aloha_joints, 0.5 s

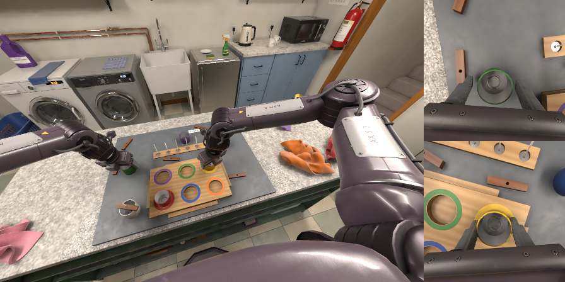R joints 98 36 -112 108 -61 -10 -41, 492 -105 51, 24 10 -97, 35 -94 -1, 55. L joints 103 46 -123 92 -53 0 -56, 576 255 44, 25 -6 -97, -20 -98 1, 76. Torso joints 749. Base. Camera 133 -20 599, 65 -18 -73, -26 -96 0
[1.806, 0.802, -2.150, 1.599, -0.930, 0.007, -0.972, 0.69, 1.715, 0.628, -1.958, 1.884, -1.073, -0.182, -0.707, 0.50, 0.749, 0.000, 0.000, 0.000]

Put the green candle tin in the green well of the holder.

[1.806, 0.799, -2.149, 1.601, -0.933, 0.005, -0.969, 0.22, 1.713, 0.627, -1.960, 1.884, -1.072, -0.185, -0.707, 0.60, 0.749, 0.000, 0.000, 0.000]
